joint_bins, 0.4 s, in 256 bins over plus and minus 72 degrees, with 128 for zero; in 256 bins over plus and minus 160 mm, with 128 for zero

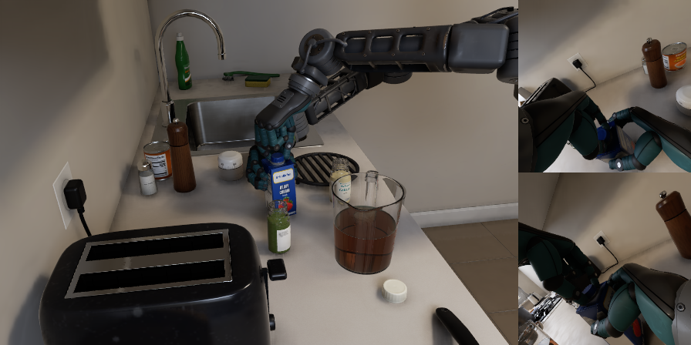R joints 82 2 -109 33 17 31 156, 738 119 91, -17 95 -28, 98 18 2, 47, tips 15 11 124, 22 73 125, 4 73 125, -12 73 122. L joints 106 13 -112 58 78 -69 73, 739 111 136, 0 -2 -100, -92 -40 0, 6, tips 1 -30 122, 19 -58 124, 6 -45 63, -11 -43 56. Torso joints 397. Camera 841 946 525, -7 -89 -45, -99 10 -5

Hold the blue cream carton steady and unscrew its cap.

128 128 128 129 128 128 128 86 128 128 128 128 128 128 129 127 128 128 128 128 128 126 128 126 128 126 130 0 121 128 130 129 130 127 128 128 128 128 128 128 128
